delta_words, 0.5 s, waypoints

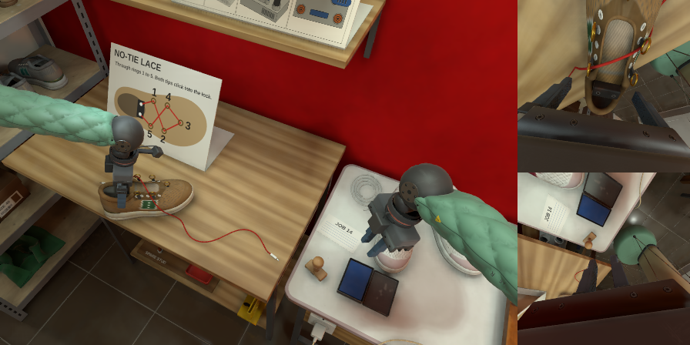R 241 732 371, -26 97 -5, 21 0 -98, 24. L -387 825 601, -30 95 -6, 18 0 -98, 110. Base. Camera 928, -1 79 62, 100 1 0

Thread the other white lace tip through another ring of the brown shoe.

R right 0 L left 11 down 33 near 2 tipaway 0 B500500500
